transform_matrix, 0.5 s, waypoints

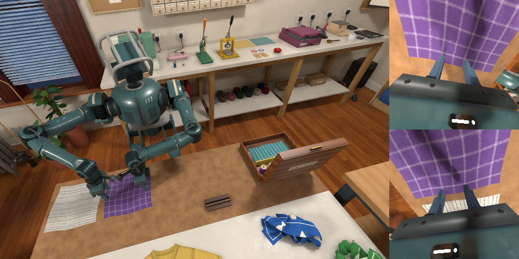R 439 -234 31, 0 0 -100, 100 -1 0, 44. L 441 -41 30, 0 1 -100, -100 1 0, 43. Base. Camera 979 141 864, -71 13 -69, 23 97 -6
right matrix: 0.007 1.000 0.002 0.439 1.000 -0.007 0.003 -0.234 0.003 0.002 -1.000 0.031; gripper: 0.044
left matrix: -0.005 -1.000 -0.003 0.441 -1.000 0.005 0.013 -0.041 -0.013 0.003 -1.000 0.030; gripper: 0.043
base: 0.000 0.000 0.000

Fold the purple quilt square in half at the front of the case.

right matrix: 0.007 1.000 0.009 0.439 1.000 -0.007 -0.001 -0.234 -0.001 0.009 -1.000 0.013
left matrix: -0.005 -1.000 -0.002 0.441 -1.000 0.005 0.012 -0.042 -0.012 0.002 -1.000 0.013
